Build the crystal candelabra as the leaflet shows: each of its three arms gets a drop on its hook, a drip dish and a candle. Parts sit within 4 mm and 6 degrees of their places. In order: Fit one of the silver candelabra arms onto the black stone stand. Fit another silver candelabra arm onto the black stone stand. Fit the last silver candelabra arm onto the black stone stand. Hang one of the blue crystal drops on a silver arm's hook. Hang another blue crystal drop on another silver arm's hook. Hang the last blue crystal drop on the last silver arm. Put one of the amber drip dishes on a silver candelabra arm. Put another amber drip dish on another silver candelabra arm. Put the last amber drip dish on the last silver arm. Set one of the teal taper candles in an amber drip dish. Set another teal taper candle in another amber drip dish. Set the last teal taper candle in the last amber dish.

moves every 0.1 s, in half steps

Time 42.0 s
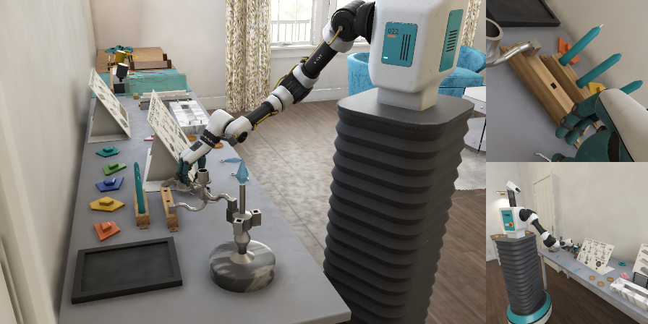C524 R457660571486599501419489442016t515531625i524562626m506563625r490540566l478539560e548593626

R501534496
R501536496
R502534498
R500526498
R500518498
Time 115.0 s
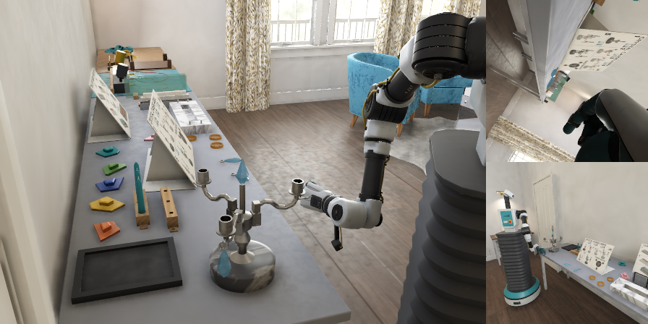C524 R557658545528520594404500529023t515520625i515574626m507544574r490541566l479539560e595578524

B465472492
B464471492
B464471492
B463471491
B463470491
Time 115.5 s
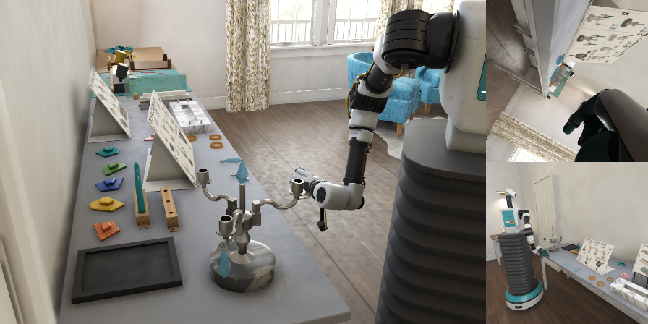C524 R552658570531520593405500532023t515520625i515574626m507544574r490541566l479539560e590578547

B462469491
B462470492
B461469492
B461469491
B461469491
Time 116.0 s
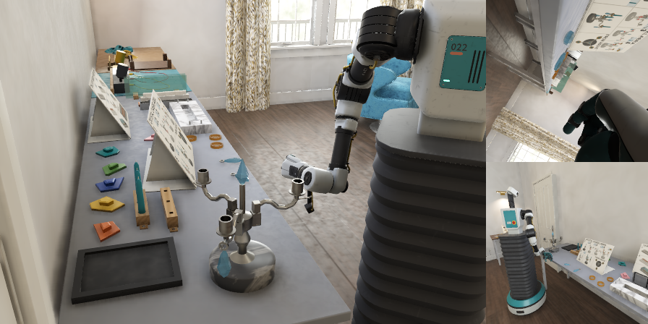C524 R548658596534520592406500535023t515520625i515574626m507544574r490541566l479539560e585578573

B461469491
B461468491
B461469491
B462470492
B462469492
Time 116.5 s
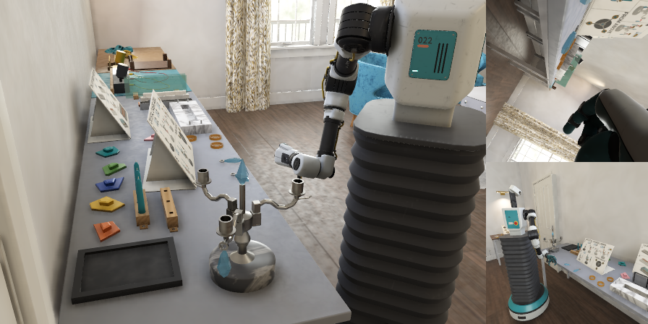C524 R545658621537520591407500537023t515520625i515574626m507544574r490541566l479539560e581578598

B463470492
B463470491
B464471492
B465471492
B465472492
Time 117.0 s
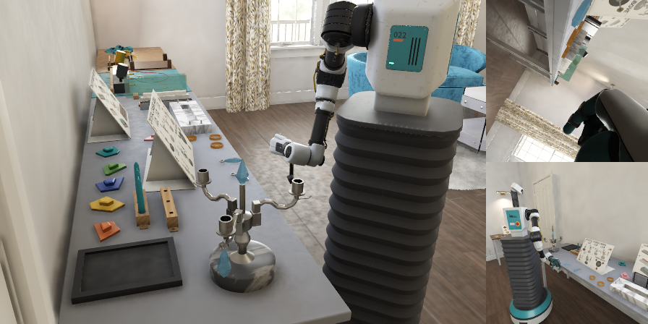C524 R542658649540520590409500540023t515520625i515574626m507544574r490541566l479539560e577578623

B466473492
B467474493
B469475493
B469475493
B471476493
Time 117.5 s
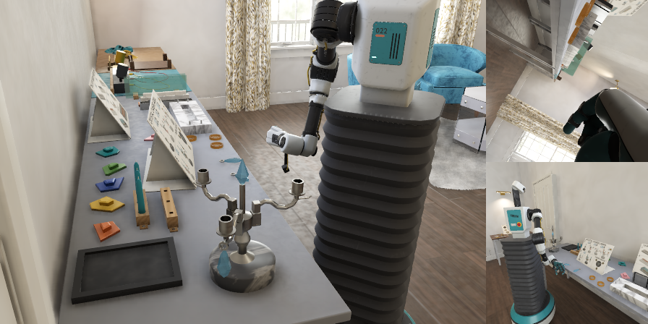C524 R541658671542520588410500543023t515520625i515574626m507544574r490541566l479539560e575578645

B471477494
B473479494
B474480494
B476480494
B478482495
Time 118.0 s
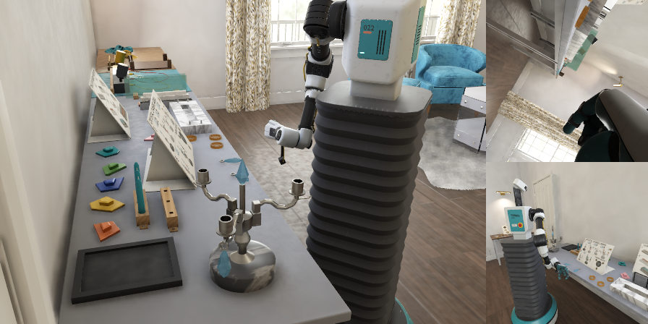C524 R540658690544520588411500545023t515520625i515574626m507544574r490541566l479539560e574579662

B479483495
B480484496
B482485496
B484487496
B486489497
